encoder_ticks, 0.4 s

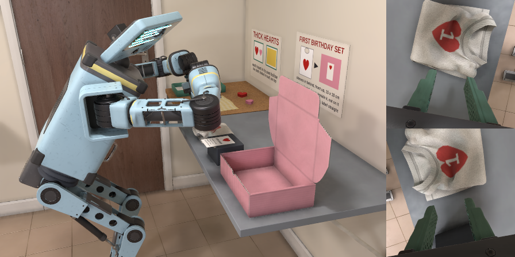R joints 125 31 -77 114 85 -91 -9, 488 -73 131, 21 16 -96, 98 0 21, 40. L joints 119 34 -72 116 84 -88 -12, 488 72 126, 20 -27 -94, -98 0 -21, 41. Torso joints 299. Base. Camera 82 -1507 672, 21 90 -37, 97 -24 -4
3468,2405,1175,3345,3020,1008,1948,40,3403,2438,1231,3367,3002,1044,1916,41,299,0,0,2048

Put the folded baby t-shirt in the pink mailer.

3446,2379,1174,3227,3040,1029,1857,43,3404,2382,1214,3234,3018,1024,1848,44,301,0,0,2048
